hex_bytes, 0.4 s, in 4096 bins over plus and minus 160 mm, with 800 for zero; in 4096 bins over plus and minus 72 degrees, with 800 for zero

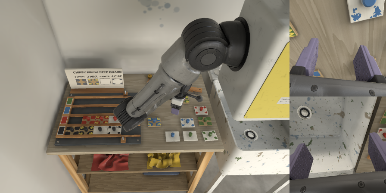R 565 715 643, -13 99 -2, -95 -13 -27, 94. L 175 858 706, 0 100 0, -40 0 -92, 60. Base. Camera 1743, 0 74 67, 100 0 0

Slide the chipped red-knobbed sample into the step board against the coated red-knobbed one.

800800800800800800000BF85538278008008005BB800800800
